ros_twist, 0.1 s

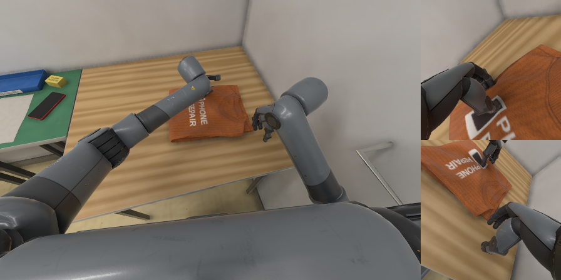R 409 -219 82, -25 -3 -97, 96 12 -25, 45, tips 17 16 124, 26 77 125, 6 78 125, -15 78 121. L 694 -25 24, 0 -5 -100, -100 6 -1, 42, tips 17 -18 124, 26 -76 125, 6 -77 125, -15 -71 121. Base. Camera 116 -7 564, 50 -5 -86, -10 -99 0

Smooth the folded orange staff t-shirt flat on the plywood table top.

right_twist: {linear: {x: 0.000, y: 0.000, z: 0.000}, angular: {x: 0.00, y: 0.00, z: 0.00}}
right_gripper: {position: 0.045}
right_thumb: {thumb_x: 0.000, thumb_y: 0.000, thumb_z: 0.000}
right_index: {index_x: 0.000, index_y: 0.000, index_z: 0.000}
right_middle: {middle_x: 0.000, middle_y: 0.000, middle_z: 0.000}
right_ring: {ring_x: 0.000, ring_y: 0.000, ring_z: 0.000}
left_twist: {linear: {x: 0.010, y: -0.001, z: -0.001}, angular: {x: 0.00, y: 0.00, z: 0.00}}
left_gripper: {position: 0.054}
left_thumb: {thumb_x: 0.000, thumb_y: 0.072, thumb_z: 0.000}
left_index: {index_x: 0.010, index_y: -0.068, index_z: 0.000}
left_middle: {middle_x: 0.000, middle_y: -0.060, middle_z: 0.000}
left_ring: {ring_x: -0.010, ring_y: -0.088, ring_z: 0.010}
cmd_vel: {linear: {x: 0.000, y: 0.000}, angular: {z: 0.00}}
